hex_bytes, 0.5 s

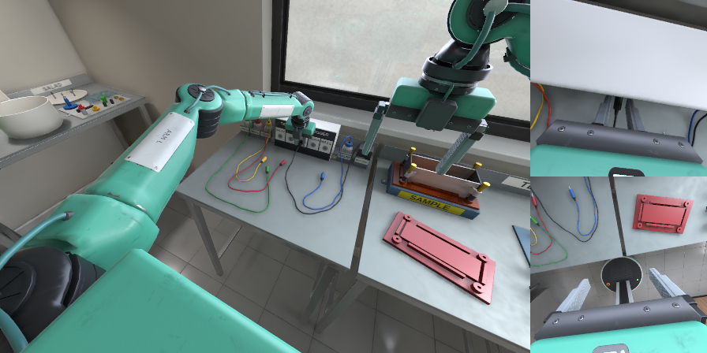R 246 223 287, 0 100 0, 88 0 -47, 110. L 152 498 738, 16 94 30, 89 0 -46, 27. Camera 1429, 0 69 73, 100 0 0

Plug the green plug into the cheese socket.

7FB8037FF8008008010008077FA77A800800801C13
